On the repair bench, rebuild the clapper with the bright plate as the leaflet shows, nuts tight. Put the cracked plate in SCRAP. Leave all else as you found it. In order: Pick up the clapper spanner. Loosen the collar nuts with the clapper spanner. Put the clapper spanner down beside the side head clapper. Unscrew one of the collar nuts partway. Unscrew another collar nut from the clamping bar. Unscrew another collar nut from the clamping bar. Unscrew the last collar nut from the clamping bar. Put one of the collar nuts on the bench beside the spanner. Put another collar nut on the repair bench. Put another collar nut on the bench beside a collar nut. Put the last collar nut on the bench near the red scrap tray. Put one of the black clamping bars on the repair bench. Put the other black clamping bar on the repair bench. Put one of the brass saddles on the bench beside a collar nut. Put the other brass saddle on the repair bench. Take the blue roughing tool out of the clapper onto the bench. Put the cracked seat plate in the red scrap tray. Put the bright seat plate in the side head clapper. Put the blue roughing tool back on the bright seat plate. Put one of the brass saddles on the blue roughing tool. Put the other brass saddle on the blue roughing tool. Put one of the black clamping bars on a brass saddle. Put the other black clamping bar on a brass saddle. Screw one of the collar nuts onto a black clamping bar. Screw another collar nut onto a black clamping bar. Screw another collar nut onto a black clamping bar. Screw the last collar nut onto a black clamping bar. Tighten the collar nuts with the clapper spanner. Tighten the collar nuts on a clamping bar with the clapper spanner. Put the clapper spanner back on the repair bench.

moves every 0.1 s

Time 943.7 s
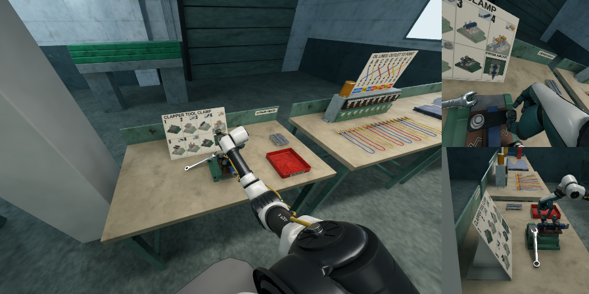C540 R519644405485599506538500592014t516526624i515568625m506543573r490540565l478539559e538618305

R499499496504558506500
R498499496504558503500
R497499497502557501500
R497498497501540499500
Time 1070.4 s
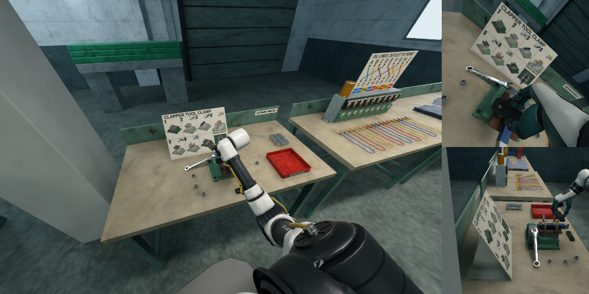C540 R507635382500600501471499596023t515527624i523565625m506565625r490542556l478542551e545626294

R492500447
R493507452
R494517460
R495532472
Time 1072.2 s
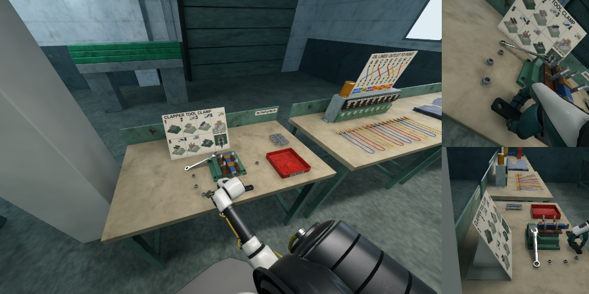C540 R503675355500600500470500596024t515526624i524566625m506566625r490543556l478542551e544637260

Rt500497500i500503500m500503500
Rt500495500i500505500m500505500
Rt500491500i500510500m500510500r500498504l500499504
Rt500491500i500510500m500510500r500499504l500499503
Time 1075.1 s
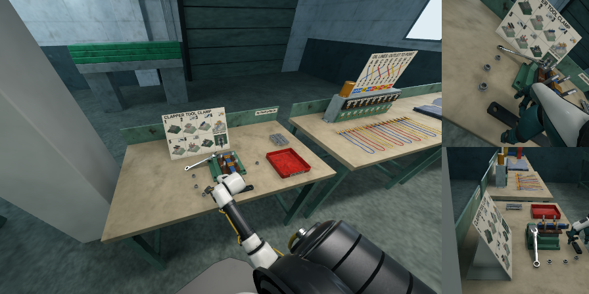C540 R503668355500600500471500596059t515497625i519598626m505546594r490540566l478539559e543637262

Rm501498485
Rm500499494
Rm500500497
R500498500t500505501i500495501
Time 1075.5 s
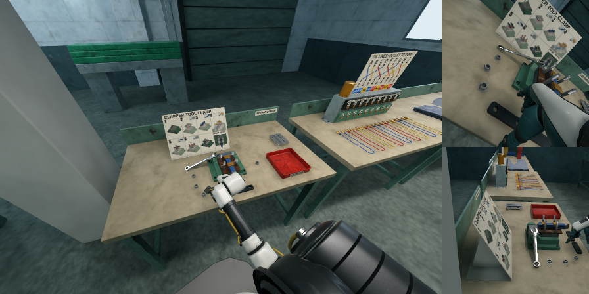C540 R503668355500600500471500596071t515488623i515604624m506543576r490540566l478539559e543637262

R500490502500500499500t500512501i500488501
R501480505t500514501i500488500
R502463511501500498500t500512498
R504452516501500497500t500510492i500491488
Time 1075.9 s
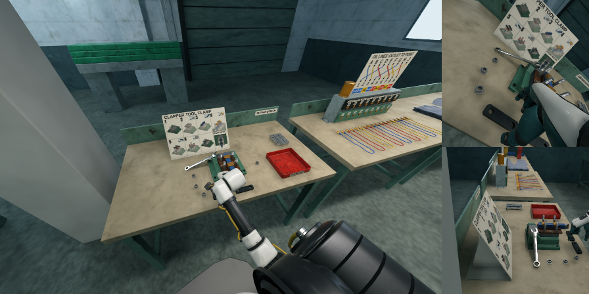C540 R504661357501600500471500596049t515503624i515590625m506543575r490540566l478539559e543636265

R506447521501500497500t501513483i501488482
R507452525501500496500i501490484
R510463531501500495500t500509491i501495494
R511476537502500494500t499506498i500495499m500500498r500500499
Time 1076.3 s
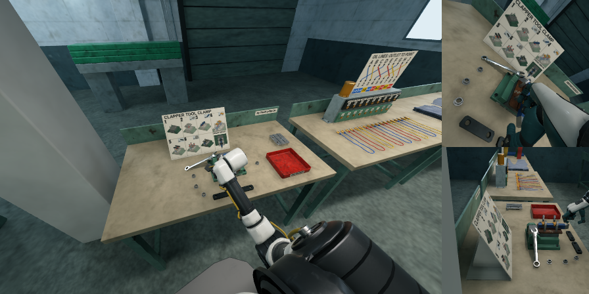C540 R507643367506600502471500596029t516516608i516577608m506543575r490540566l478539559e543632281

R514490543502500493500t500502499i500497500m500500499r500499500
R514500545502500493500t501503498i501495498r500500499
R511501537502500494500t501511496i502489495m500500498r500500498l501500498
R507498525502500496500t500502499i500498499m500500501r500501500l501500500
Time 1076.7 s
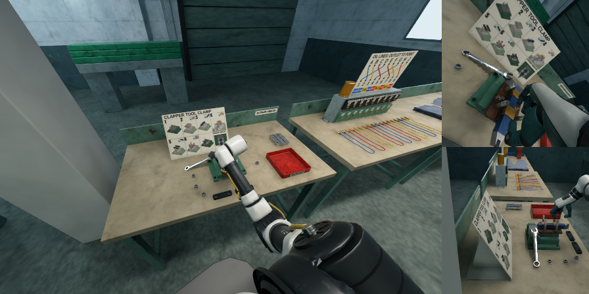C540 R513642384515599504471501596019t517523606i517569606m506543573r490540565l479539559e543626293

R503496512t500498501i499504502r500500501
R501497504
hold
hold
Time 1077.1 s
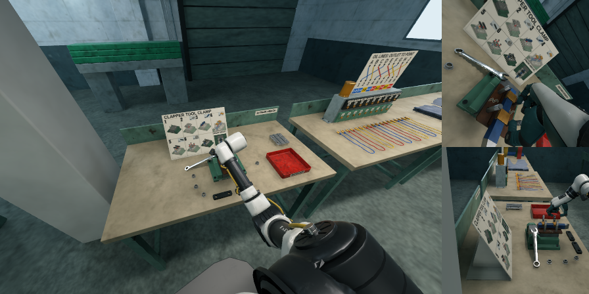C540 R514641388517598505470500596022t517521607i516573608m506543574r490540566l479539559e542625295

hold
hold
R500498498
hold
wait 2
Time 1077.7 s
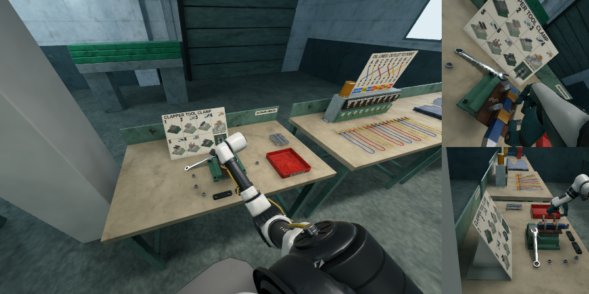C540 R514641387517598505470500596022t517521607i516573608m506543574r490540566l479539559e542625295

R500503498
R500509498
R500518497
R500522497501499500500
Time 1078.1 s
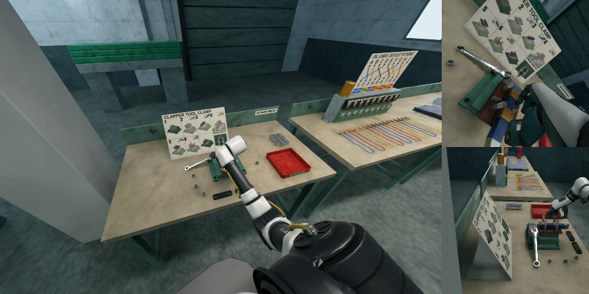C540 R514646387517598505470500596022t517521607i516573608m506543574r490540566l479539559e543626294

R500522497
R500517498
R500510499
R500506499
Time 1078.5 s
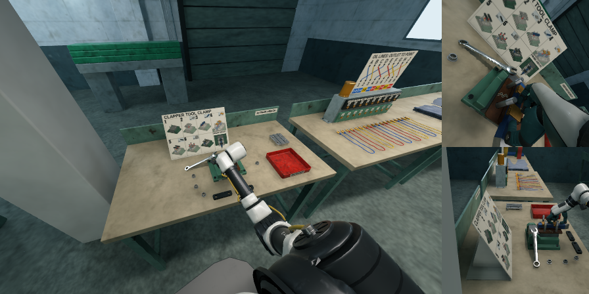C540 R514653387517598506470500595022t517521607i516573608m506543574r490540566l479539559e543628291

hold
hold
hold
Rt501505500i501495500
hold
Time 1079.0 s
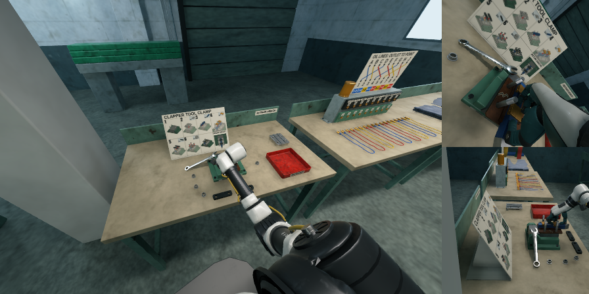C540 R514653387517598506470499595019t517523607i517570608m506543574r490540566l479539559e543628290

Ri500495500
Rt500502500i501495500
Ri501495500
Rt500502500i501495500
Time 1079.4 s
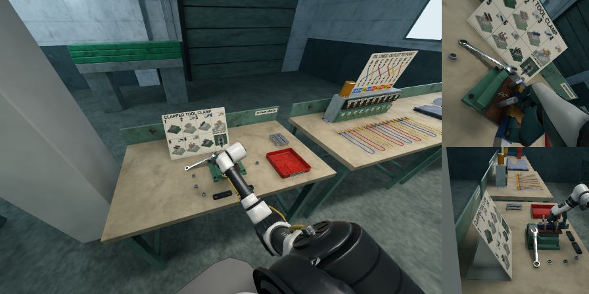C540 R514653387517598506470500595013t517526607i518565608m506543574r490540566l479539559e543628290

Rt500503500i499500500
Rt500501499i500499499
Rt500502498i500496498m500500498r500500498l500500499
Rt500504498i501493497m500500497r500500497l500500497
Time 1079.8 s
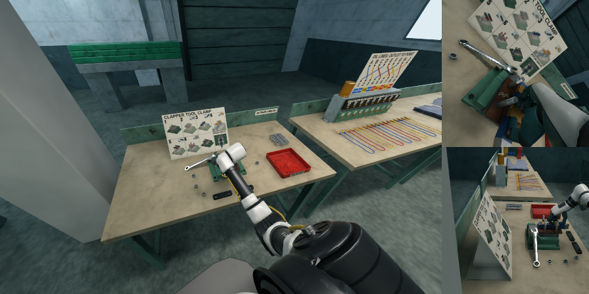C540 R514653387517598506470500595012t517527606i518564607m506543574r490540565l479539559e543628290

R499497499m500500497
R499496499t500506498i501493497m500500497r500500497l501500497
R499493499m500500497r500500497
R500488499m500500497l500501498
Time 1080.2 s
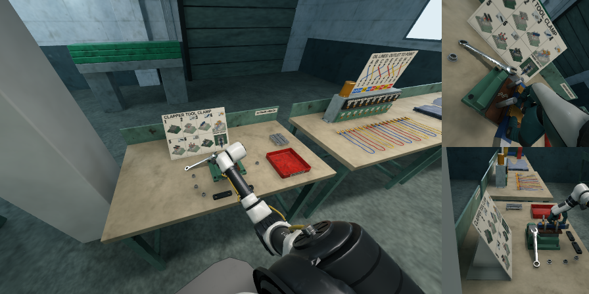C540 R514652387517598506470500595011t518528607i518564608m506544569r490540561l479540555e543628291

R500482499m500500497r500500497l500500498
R500475499
R496472499m500500497r500501497l500501498
R489472498500500501500
